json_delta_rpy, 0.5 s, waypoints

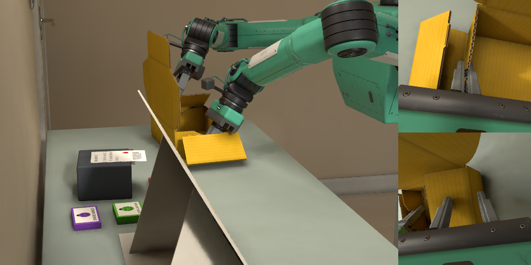R 633 -115 105, 47 39 -79, 5 -91 -42, 44. L 615 122 24, 55 3 -84, 6 -100 0, 3. Base. Camera 1025 1624 495, -25 -93 -26, -97 26 0

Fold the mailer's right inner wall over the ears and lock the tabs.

{"right": {"position": {"x": 0.6, "y": 9.5, "z": -43.6}, "rotation": {"roll": -9.4, "pitch": -0.3, "yaw": 0.0}}, "left": {"position": {"x": -0.5, "y": 0.0, "z": -7.9}, "rotation": {"roll": 0.2, "pitch": -0.5, "yaw": 0.1}, "grip": 0.00}, "base": {"forward": -0.1, "left": 0.0, "turn_left": 0.0}}
